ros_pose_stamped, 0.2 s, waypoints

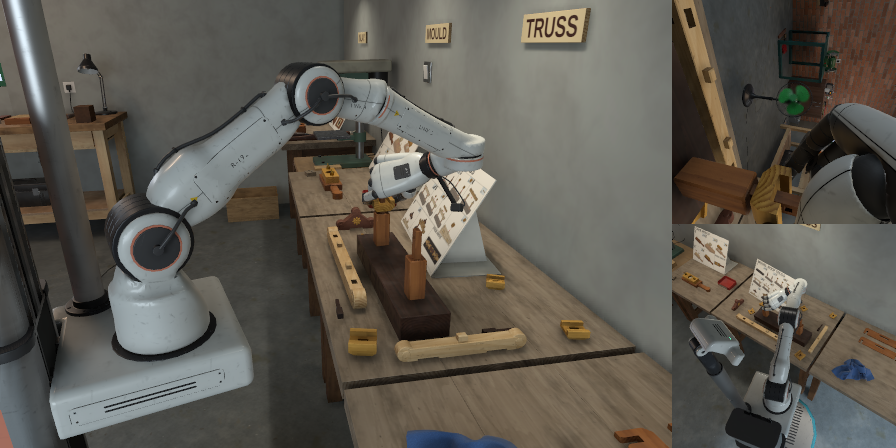R 657 307 192, 21 79 -58, -97 26 0, 31, tips 20 31 176, 21 102 178, 9 64 89, -14 61 79, -31 59 72. Base. Camera 56 -758 592, 37 86 -36, 91 -41 -2
pose: {position: {x: 0.6575, y: 0.3073, z: 0.1917}, orientation: {x: -0.541, y: 0.704, z: 0.280, w: 0.366}}
gripper: {position: 0.0307}
thumb: {thumb_x: 0.0203, thumb_y: 0.0310, thumb_z: 0.1762}
index: {index_x: 0.0211, index_y: 0.1023, index_z: 0.1778}
middle: {middle_x: 0.0088, middle_y: 0.0636, middle_z: 0.0893}
ring: {ring_x: -0.0142, ring_y: 0.0608, ring_z: 0.0795}
little: {little_x: -0.0311, little_y: 0.0594, little_z: 0.0724}
base: {forward: 0.0000, left: 0.0000, turn_left: 0.000}

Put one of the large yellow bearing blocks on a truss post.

pose: {position: {x: 0.6579, y: 0.3068, z: 0.1856}, orientation: {x: -0.541, y: 0.704, z: 0.279, w: 0.366}}
gripper: {position: 0.0158}
thumb: {thumb_x: 0.0212, thumb_y: 0.0489, thumb_z: 0.1723}
index: {index_x: 0.0235, index_y: 0.0842, index_z: 0.1743}
middle: {middle_x: 0.0088, middle_y: 0.0631, middle_z: 0.0896}
ring: {ring_x: -0.0143, ring_y: 0.0612, ring_z: 0.0791}
little: {little_x: -0.0302, little_y: 0.0585, little_z: 0.0730}
base: {forward: 0.0001, left: 0.0000, turn_left: 0.000}
